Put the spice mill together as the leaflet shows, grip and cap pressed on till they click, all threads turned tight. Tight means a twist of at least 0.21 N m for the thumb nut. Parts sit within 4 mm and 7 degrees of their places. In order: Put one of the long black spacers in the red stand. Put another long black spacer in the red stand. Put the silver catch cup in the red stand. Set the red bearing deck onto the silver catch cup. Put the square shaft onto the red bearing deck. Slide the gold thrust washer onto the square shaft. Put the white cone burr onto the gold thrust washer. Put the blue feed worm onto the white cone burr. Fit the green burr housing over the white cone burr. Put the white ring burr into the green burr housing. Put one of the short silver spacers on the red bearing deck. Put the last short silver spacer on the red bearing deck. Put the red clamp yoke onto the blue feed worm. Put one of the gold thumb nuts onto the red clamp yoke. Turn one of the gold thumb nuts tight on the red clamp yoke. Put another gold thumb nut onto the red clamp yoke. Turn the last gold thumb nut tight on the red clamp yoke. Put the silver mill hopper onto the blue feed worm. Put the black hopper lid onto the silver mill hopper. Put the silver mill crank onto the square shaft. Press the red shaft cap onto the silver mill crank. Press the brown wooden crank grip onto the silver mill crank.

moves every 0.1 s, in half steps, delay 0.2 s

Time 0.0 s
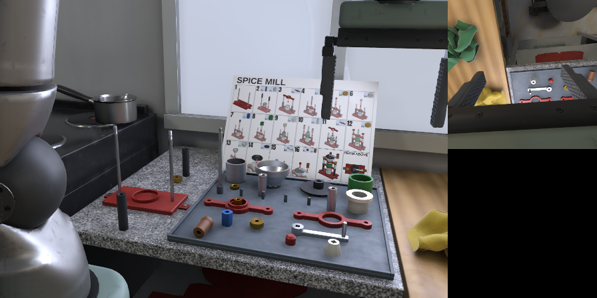C518 R546528359500600500404500529110e458451354

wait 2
R500502500e502492500
Re504482499
Re506476501
Re508472501
Re508468501
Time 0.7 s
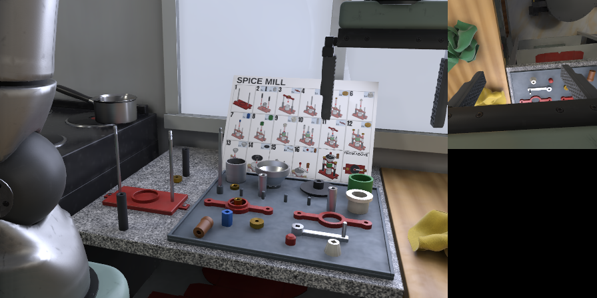C518 R546528359500600500404500529110e458449354

Re510464500
Re512464502
Re512466502
Re510470500
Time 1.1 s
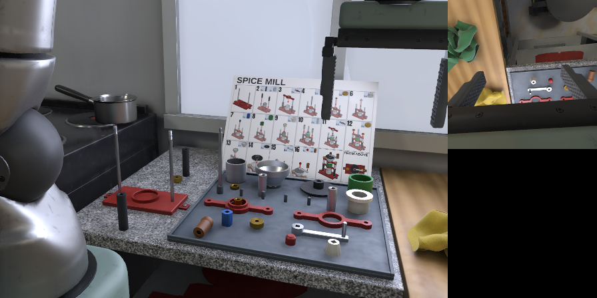C518 R546528359500600500404500529110e460442354

Re508474501
R500498500e506480501
Re504488499
hold
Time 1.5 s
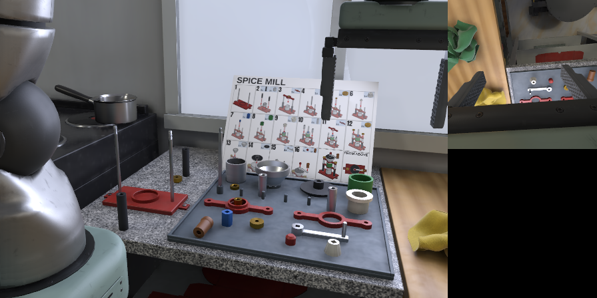C518 R546528359500600500404500529110e463435354

hold
hold
R485496510498504500460
R465498524496510501460
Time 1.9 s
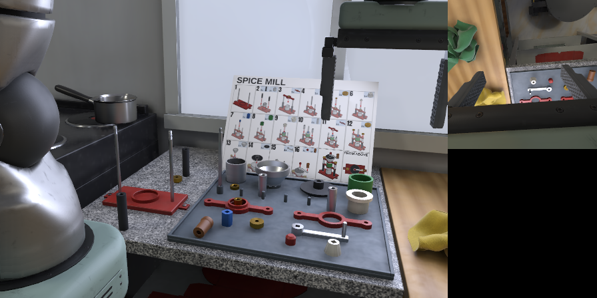C518 R546528359500600500404500529110e463434354

R444514541492518503460
R429532554491522506474
R422540559491524506500
R418540559491526506500
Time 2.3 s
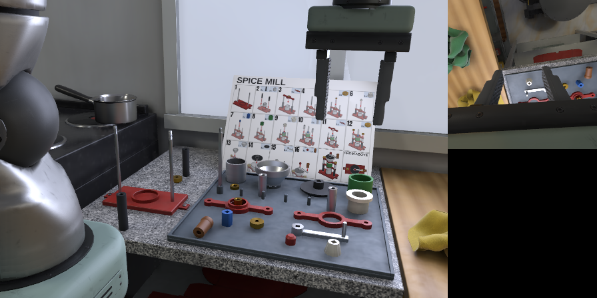C518 R537530366498600496408500539045e459432355

R418540559491526506500
R420540559491524506500
R418542559491524507500
R418542559491526509500
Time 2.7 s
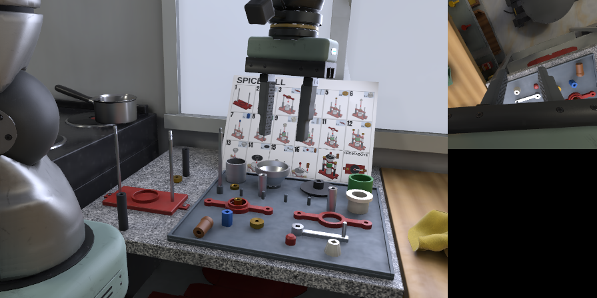C518 R519539379493599489417500556044e453432357

R419540561491526509500
R419540561493524509500
R416540560493526509500
R418540559493526509500
